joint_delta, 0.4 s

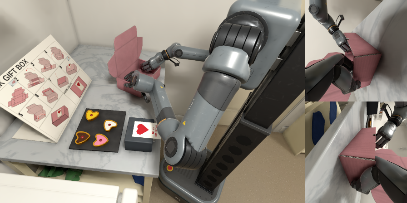R joints -6 22 -28 110 33 -37 -83, 533 -99 27, 77 -3 -63, 3 100 -1, 7, tips 17 35 123, 24 58 124, 6 59 124, -14 60 122. L joints -6 45 -41 119 6 -26 -38, 496 127 63, 77 11 -63, -14 99 0, 11, tips 14 -32 123, 25 -58 123, 6 -61 123, -14 -58 121. Torso joints 735. Base. Camera 32 660 646, 35 -61 -71, -83 -55 6

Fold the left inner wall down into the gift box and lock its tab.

R496500493475507549471493t501507498i500498499m500497499r500497499 L475541542601529476532518t503507501i501490502m500492502r499489500 B500500500
